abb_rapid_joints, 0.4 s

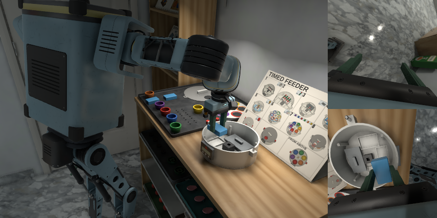R joints 77 112 -92 128 80 -64 -49, 203 -516 929, -1 -1 -100, -92 38 0, 41. L joints 29 18 -119 36 -91 45 -122, -17 320 458, -62 17 -76, -26 87 41, 110. Torso joints 495. Base. Camera -585 -829 1454, 71 52 -47, 58 -81 -1
T_ROB_R: MoveAbsJ [77.1,111.8,-92.1,128.4,80.2,-64.4,-48.7], vmax, fine, tool0;
T_ROB_R: g_MoveTo 41.2;
T_ROB_L: MoveAbsJ [29.4,18.2,-118.8,35.7,-91.0,45.0,-122.0], vmax, fine, tool0;
T_ROB_L: g_MoveTo 110.0;
Set_torso [495.0];
Set_base [0.0,0.0,0.0];

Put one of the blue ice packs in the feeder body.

T_ROB_R: MoveAbsJ [73.3,108.2,-98.7,123.3,75.0,-55.4,-46.1], vmax, fine, tool0;
T_ROB_R: g_MoveTo 35.3;
